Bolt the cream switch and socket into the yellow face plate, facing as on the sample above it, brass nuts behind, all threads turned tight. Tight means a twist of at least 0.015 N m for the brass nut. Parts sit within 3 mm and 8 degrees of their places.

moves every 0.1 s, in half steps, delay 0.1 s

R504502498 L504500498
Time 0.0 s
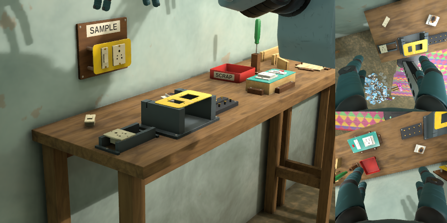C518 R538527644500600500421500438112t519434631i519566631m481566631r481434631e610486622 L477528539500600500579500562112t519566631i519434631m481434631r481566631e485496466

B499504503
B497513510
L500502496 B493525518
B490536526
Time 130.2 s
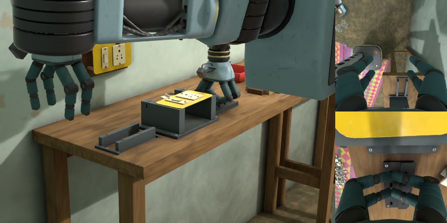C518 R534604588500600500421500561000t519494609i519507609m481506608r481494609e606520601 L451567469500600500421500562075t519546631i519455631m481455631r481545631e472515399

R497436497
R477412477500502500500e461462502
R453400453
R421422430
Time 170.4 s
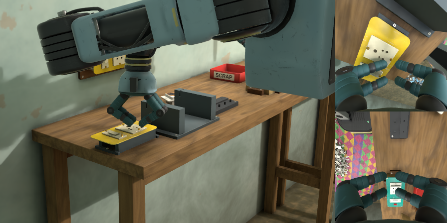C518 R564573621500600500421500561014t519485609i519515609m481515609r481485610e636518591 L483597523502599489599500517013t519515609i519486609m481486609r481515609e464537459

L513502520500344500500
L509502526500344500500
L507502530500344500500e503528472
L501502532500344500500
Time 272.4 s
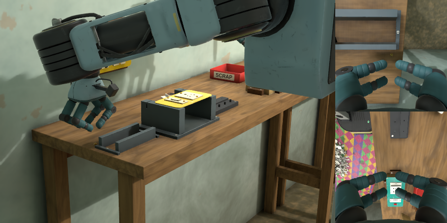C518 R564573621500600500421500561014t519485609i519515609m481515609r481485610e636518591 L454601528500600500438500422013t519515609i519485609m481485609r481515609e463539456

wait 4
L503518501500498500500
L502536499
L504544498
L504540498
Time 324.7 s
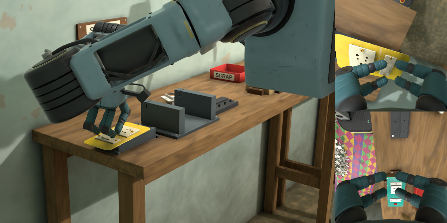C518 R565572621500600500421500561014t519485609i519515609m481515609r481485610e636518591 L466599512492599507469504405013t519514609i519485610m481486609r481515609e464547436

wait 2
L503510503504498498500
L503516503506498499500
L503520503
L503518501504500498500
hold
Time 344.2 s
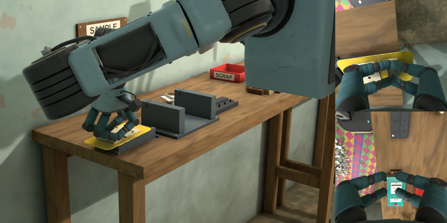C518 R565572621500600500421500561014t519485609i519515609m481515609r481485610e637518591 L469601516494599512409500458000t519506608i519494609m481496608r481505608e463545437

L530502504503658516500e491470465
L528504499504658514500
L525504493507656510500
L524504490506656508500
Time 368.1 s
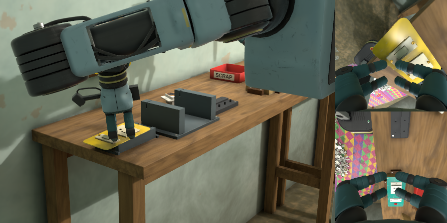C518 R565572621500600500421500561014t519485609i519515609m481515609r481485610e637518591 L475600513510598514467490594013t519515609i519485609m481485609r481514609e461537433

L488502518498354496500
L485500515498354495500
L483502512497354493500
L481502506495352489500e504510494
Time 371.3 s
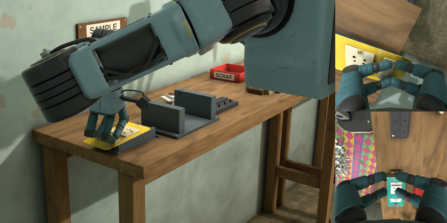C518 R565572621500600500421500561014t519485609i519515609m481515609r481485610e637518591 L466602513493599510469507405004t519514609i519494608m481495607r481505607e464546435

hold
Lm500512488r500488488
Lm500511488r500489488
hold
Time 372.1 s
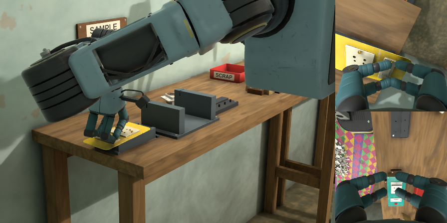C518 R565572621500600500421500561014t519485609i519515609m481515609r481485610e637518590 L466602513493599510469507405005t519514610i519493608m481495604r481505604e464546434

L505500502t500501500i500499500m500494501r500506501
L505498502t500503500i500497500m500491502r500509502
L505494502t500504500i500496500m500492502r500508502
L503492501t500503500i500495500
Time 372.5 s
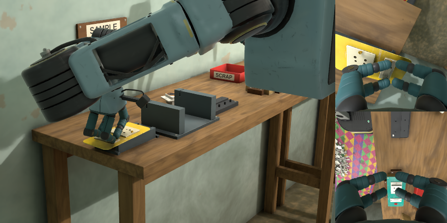C518 R565572621500600500421500561014t519485609i519515609m481515609r481485610e637518590 L466601513493599510469507405010t519517610i519491608m481487606r481513606e464546434

Lt500498500i500495500m500495502r500505502
Li500496500m500497502r500503502
Lm500498503
Li500498501r500501502
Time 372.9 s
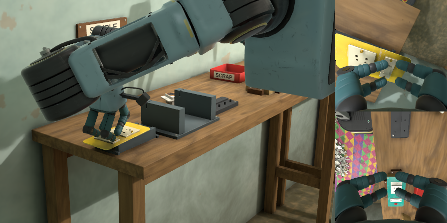C518 R565572621500600500421500561014t519485609i519515609m481515609r481485610e637518590 L466600513493599510469507405012t519514610i519486609m481483609r481517609e464546434

hold
Lm500501500r500499501
Lm500501500
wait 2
L503506503
L503512503m500501501r500499501
hold
Lm500501500r500499500
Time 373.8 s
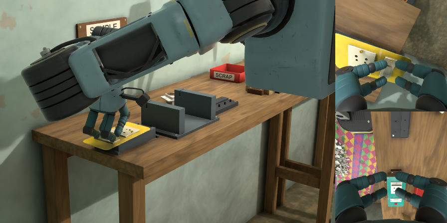C518 R565572621500600500421500561014t519485609i519515609m481515609r481485610e637518590 L466601513493599510469507405013t519514610i519486609m481484609r481515609e464546435

hold
hold
hold
Lt500501500
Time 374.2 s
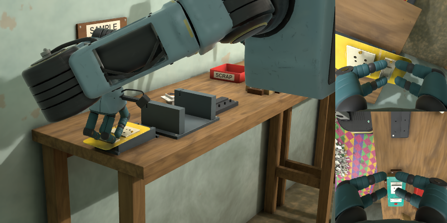C518 R565572621500600500421500561014t519485609i519515609m481515609r481485610e637518590 L466602513493599510469507405012t519514609i519486609m481485609r481514609e464546435

Lt500495500i500505500m500505500r500495500
hold
Lt500495500i500505500m500505500r500495500
Lt500495500i500505500m500505500r500495500
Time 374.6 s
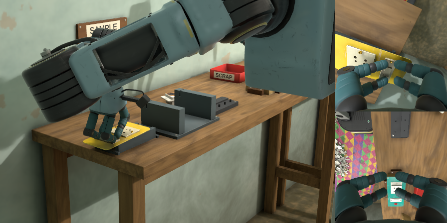C518 R565572621500600500421500561014t519485609i519515609m481515609r481485610e637518590 L466602513493599510469507405005t519510609i519489609m481489609r481511609e464546435

Lt500495500i500505500m500505500r500495500
Lt500495500i500505500m500505500r500495500
Lt500498499i500504498m500504498r500496498
Lt500498498i500504497m500503497r500496497
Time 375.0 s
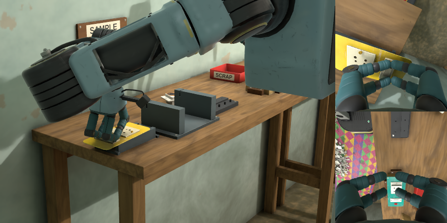C518 R565572621500600500421500561014t519485609i519515609m481515609r481485610e637518590 L466602513493599510469507405000t519506610i519493610m481493609r481506610e464546435

Lt500497498i500505497m500504497r500495497
Lt500497498i500505497r500496497
Lt500496498i500505497m500505497r500496497
Li500506496r500495497
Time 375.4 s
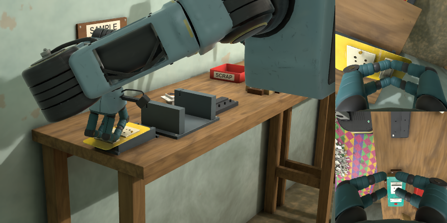C518 R565572621500600500421500561014t519485609i519515609m481515609r481485610e637518590 L466602513493599510469507405000t519506609i519493609m481494609r481506609e464546435

Lt500496497i500507495m500506496r500495496
Lt500495497r500494496
Lt500495496i500508494m500507495r500493495
L503504503
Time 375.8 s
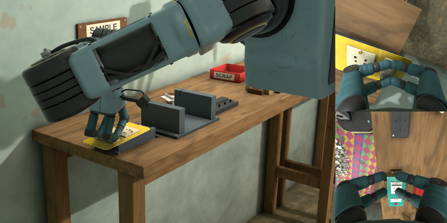C518 R565572621500600500421500561014t519485609i519515609m481515609r481485610e637518590 L466602513493599510469507405000t519506609i519493609m481494608r481505609e464546435

L506504504i500509493m500508494r500492494
Lt500494496i500510493
Lt500494495i500510492m500509493r500491493
Lt500493495i500511492
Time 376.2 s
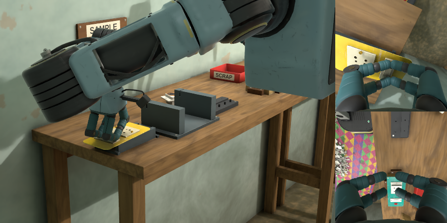C518 R565572621500600500421500561014t519485609i519515609m481515609r481485610e637518590 L466602513493599510469507405000t519506609i519494609m481494608r481505609e464546435

Li500511491m500510492r500490492
Li500512491
Lt500492494i500512490m500511491r500489491
Li500513490
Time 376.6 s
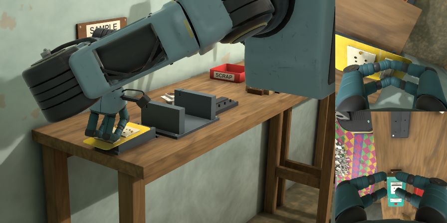C518 R565572621500600500421500561014t519485609i519515609m481515609r481485610e637518590 L466602513493599510469507405000t519506609i519494609m481494608r481505608e464546435

Li500513489r500489490
Lt500491493i500514488m500512490r500488490
Lr500488489
Lt500490492i500515487m500513489r500487489
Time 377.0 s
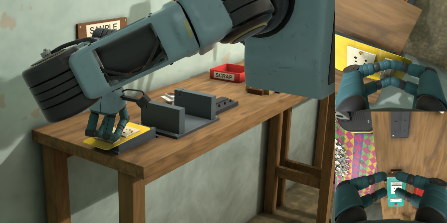C518 R565572621500600500421500561014t519485609i519515609m481515609r481485610e637518590 L466602513493599510469507405000t519506609i519494609m481495608r481505608e464546435

hold
Li500516486m500514488r500486488
hold
Lt500489491i500517485m500515487r500485487
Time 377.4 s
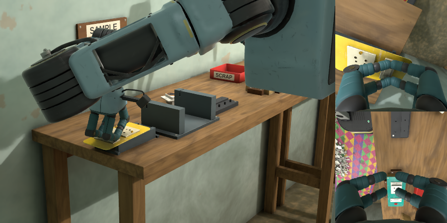C518 R565572621500600500421500561014t519485609i519515609m481515609r481485610e637518590 L466602513493599510469507405000t519506609i519494609m481495608r481505608e464546435

hold
L506504504499510503500t500488490i500518483m500515485r500485485
L509504511498552505500
L514502518495598509500
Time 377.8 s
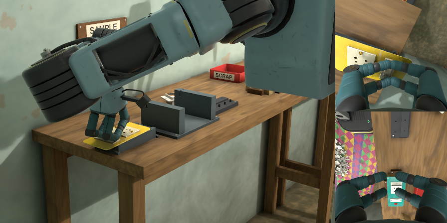C518 R565572621500600500421500561014t519485609i519515609m481515609r481485610e637518590 L467602513493599510462507408000t519505609i519494609m481495608r481505608e464546435

L520502520493634514500
L524502520494650516500
L529502516497656519500
L529504511501656517500
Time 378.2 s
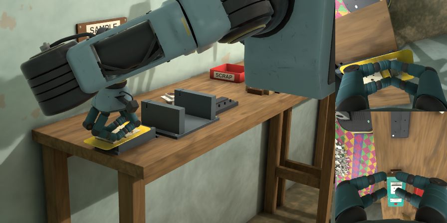C518 R565572621500600500421500561014t519485609i519515609m481515609r481485610e637519590 L469601516494599512408499460000t519506609i519494609m481495608r481505608e463544437

L530504504503658516500
L529504501504658514500
L528504494505658511500
L525504491505658507500
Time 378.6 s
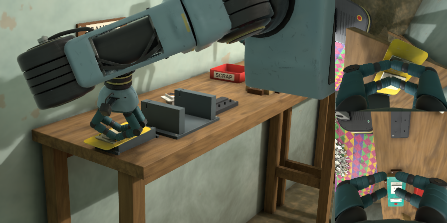C518 R565572621500600500421500561014t519485609i519515609m481515609r481485610e637518590 L473601516499599517411492544000t519506609i519494609m481495608r481505608e462541435

L520504487502658504500
L517504484501658502500
L512504482497658503500e494476487
L507504482495660504500
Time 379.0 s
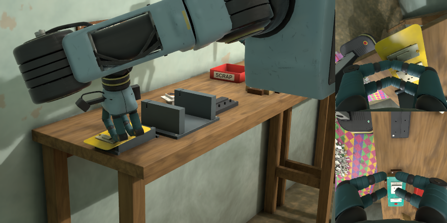C518 R565572621500600500421500561014t519485609i519515609m481515609r481485610e637518590 L476602512512599511486491599000t519506609i519494609m481495608r481505608e461539434

L503504481492660506500
L498504481491660508500
L493504484490658511500t500488489i500517485m500515486
L490504487492648512500
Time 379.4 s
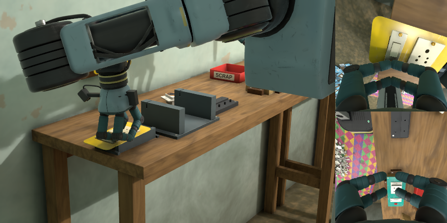C518 R565572621500600500421500561014t519485609i519515609m481515609r481485610e637518590 L475602508509600496567497574000t519506609i519494609m481495608r481505608e460536438

L494504492493606510500
hold
hold
L503504503498510501500
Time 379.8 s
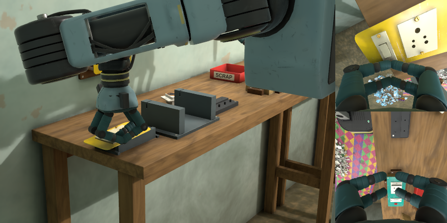C518 R565572621500600500421500561014t519485609i519515609m481515609r481485610e637518590 L473602507504600492588501547000t519506609i519494609m481495608r481505608e460535441

hold
hold
hold
hold
hold
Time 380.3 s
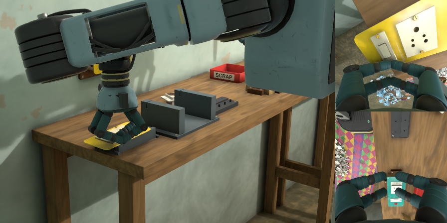C518 R565572621500600500421500561014t519485609i519515609m481515609r481485610e637518590 L473602507504600492589501546000t519506609i519494609m481495608r481505608e460535441

L504502500t500490491i500515486m500513488r500487488
L502502499500498500500t500496497i500507495m500506496r500494496
L504496498501486497500t500501500i500499500m500499500r500501500
L506490499500474496500t500503500i500497500m500497500r500503500
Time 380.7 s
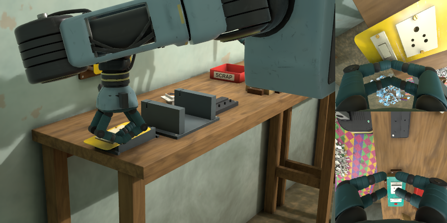C518 R565572622500600500421500561014t519485609i519515609m481515609r481485610e637518590 L474602507504600492588500548000t519506609i519494609m481494609r481506609e460535440

L504490500501474497500t500509500i500492500m500492500r500508500
Lr500508500
hold
Lt500502500m500497500
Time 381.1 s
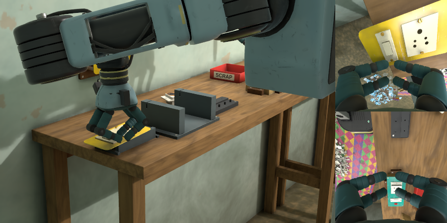C518 R565572621500600500421500561014t519485609i519515609m481515609r481485610e637518590 L474600507506600493582499557011t519514609i519487609m481487609r481513609e460534439

hold
hold
L508502508502454495500
L512502512504410489500
L514502518506374489500e503504453
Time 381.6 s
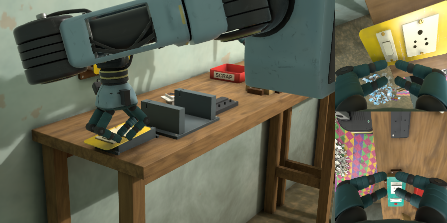C518 R565572621500600500421500561014t519485609i519515609m481515609r481485610e637518590 L474600507508599494575497567013t519515609i519486609m481486609r481514609e460535438

L511502521506360489500
L508500523507356490500
L506500524508354492500
L500500524507354495500
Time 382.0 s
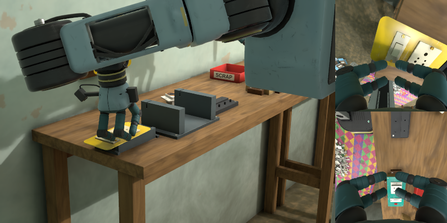C518 R565572621500600500421500561014t519485609i519515609m481515609r481485610e637518590 L476600511513599509497491600013t519515609i519486609m481486609r481515609e460537434

L497500523505352498500
L492500521501352497500
L488502518498352496500
L485502515498354495500
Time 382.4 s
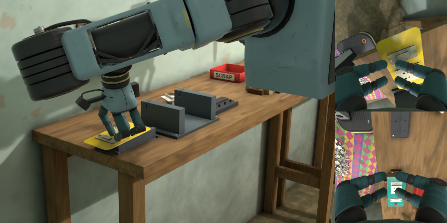C518 R565572621500600500421500561014t519485609i519515609m481515609r481485610e637518590 L474600514505598517433490573013t519515609i519486609m481486609r481515609e461539433

L483502512497354493500e504508494
L481502506496354491500e503506492
L479502503496352486500
L480502498498352486500
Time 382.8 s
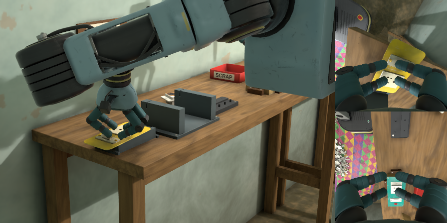C518 R565572621500600500421500561014t519485609i519515609m481515609r481485610e637518590 L471600516495599515400495501013t519515609i519486609m481486609r481515609e462542436

L482502493502352484500
L484502488504354485500
L486504484505360487500
L492508486504388489500
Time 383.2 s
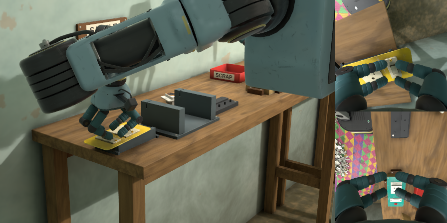C518 R565572621500600500421500561014t519485609i519515609m481515609r481485610e637518590 L467600514494599511438504422013t519515609i519486609m481486609r481515609e463545435

L496512491504422494500
L498512496503456497500
L502508499
L503504501500492500500
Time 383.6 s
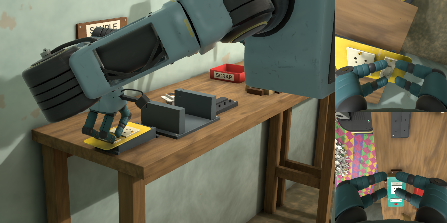C518 R565572621500600500421500561014t519485609i519515609m481515609r481485610e637518590 L466602513493599510467507406013t519515609i519486609m481486609r481515609e464547434

hold
hold
L503502501
hold
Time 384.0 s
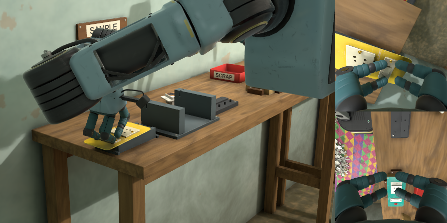C518 R565572621500600500421500561014t519485609i519515609m481515609r481485610e637518590 L466602513493599510469507405012t519514609i519486609m481486609r481515609e464547434

hold
hold
hold
L503502503t500495500i500505500m500505500r500495500
